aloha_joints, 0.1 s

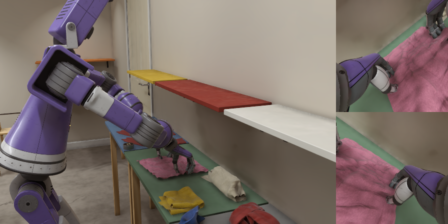R joints 71 12 -89 76 19 -66 82, 519 28 15, -1 0 -100, 100 -3 -1, 29, tips 15 25 125, 21 68 125, 4 68 125, -13 68 122. L joints 87 50 -114 93 23 -37 85, 501 229 15, -1 0 -100, -100 7 1, 28, tips 15 -25 124, 21 -69 125, 4 -68 125, -13 -68 121. Torso joints 492. Base. Camera 17 -1287 605, 31 93 -22, 95 -32 -2
[1.522, 0.865, -1.986, 1.626, 0.394, -0.645, 1.479, 0.30, 0.015, -0.025, 0.124, 0.021, -0.069, 0.125, 0.004, -0.068, 0.125, -0.013, -0.068, 0.121, 1.242, 0.214, -1.551, 1.328, 0.332, -1.153, 1.431, 0.30, 0.015, 0.025, 0.125, 0.021, 0.068, 0.125, 0.004, 0.068, 0.125, -0.013, 0.068, 0.122, 0.492, 0.000, 0.000, 0.000]

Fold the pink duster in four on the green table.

[1.523, 0.862, -1.992, 1.621, 0.404, -0.643, 1.473, 0.18, 0.016, -0.037, 0.121, 0.021, -0.063, 0.124, 0.004, -0.067, 0.124, -0.013, -0.065, 0.122, 1.239, 0.213, -1.551, 1.323, 0.331, -1.153, 1.434, 0.16, 0.016, 0.038, 0.121, 0.021, 0.062, 0.123, 0.004, 0.067, 0.124, -0.013, 0.064, 0.122, 0.491, 0.000, 0.000, 0.000]
